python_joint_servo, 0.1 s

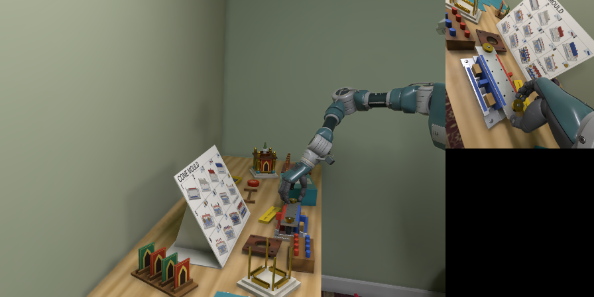R joints 82 48 -113 104 -140 42 -115, 551 -129 80, -1 -1 -100, 95 30 -1, 39, tips 15 20 124, 24 73 125, 6 73 125, -10 40 66, -22 39 59. Torso joints 762. Base. Camera 877 1297 617, -4 -97 -24, -100 3 3
arm.servo_j([1.433, 0.846, -1.964, 1.820, -2.447, 0.734, -2.002])
arm.gripper.move(0.039)
arm.move_thumb(0.015, 0.020, 0.124)
arm.move_index(0.024, 0.073, 0.125)
arm.move_middle(0.006, 0.073, 0.125)
arm.move_ring(-0.010, 0.040, 0.066)
arm.move_little(-0.022, 0.039, 0.059)
torso.move(0.762)
base.move(0.000, 0.000, 0.000)

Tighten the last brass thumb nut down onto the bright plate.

arm.servo_j([1.520, 0.848, -2.076, 1.758, -2.223, 0.496, -2.375])
arm.move_thumb(0.015, 0.019, 0.124)
arm.move_little(-0.021, 0.039, 0.059)
